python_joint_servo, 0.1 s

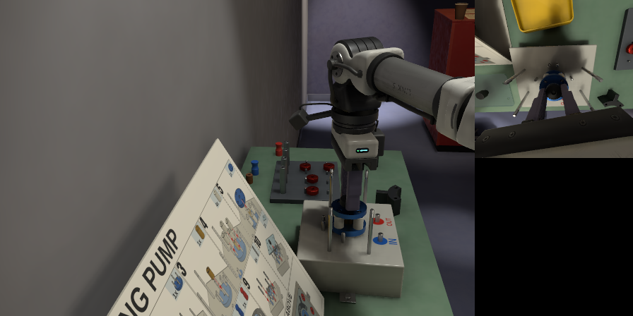R joints -68 101 79 128 75 92 -72, 607 15 971, 0 0 -100, 19 -98 0, 28. Torso joints 622. Base. Camera 645 715 1348, 19 -90 -40, -98 -18 -5
arm.servo_j([-1.183, 1.757, 1.386, 2.235, 1.312, 1.602, -1.265])
arm.gripper.move(0.028)
torso.move(0.622)
base.move(0.000, 0.000, 0.000)

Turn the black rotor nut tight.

arm.servo_j([-1.172, 1.712, 1.363, 2.233, 1.335, 1.648, -0.787])
arm.gripper.move(0.000)
